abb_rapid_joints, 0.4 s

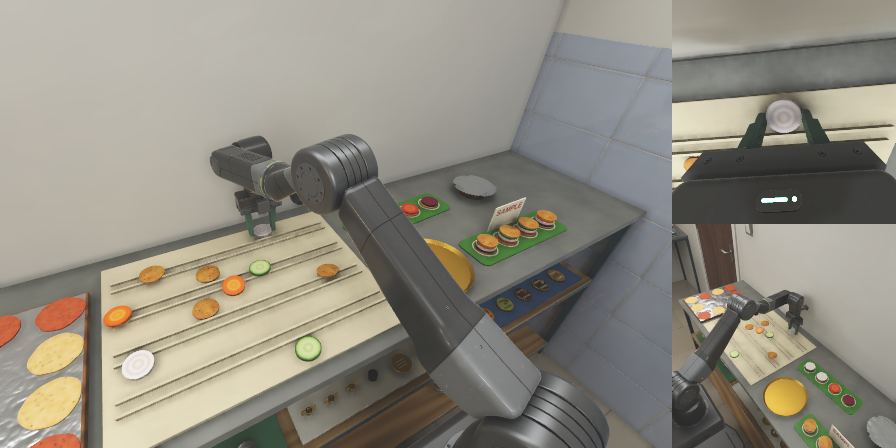R joints -14 67 32 0 80 15, 779 116 26, 0 0 -100, -1 -100 0, 51. Torso joints 411. Base. Camera 44 319 601, 69 -41 -60, -49 -87 3
MoveAbsJ [-14.2,67.4,32.4,0.1,80.2,14.5], vmax, fine, tool0;
g_MoveTo 51.0;
Set_torso [410.9];
Set_base [0.0,0.0,0.0];

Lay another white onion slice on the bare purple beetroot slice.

MoveAbsJ [-12.1,64.0,33.5,0.1,82.6,12.4], vmax, fine, tool0;
g_MoveTo 48.9;
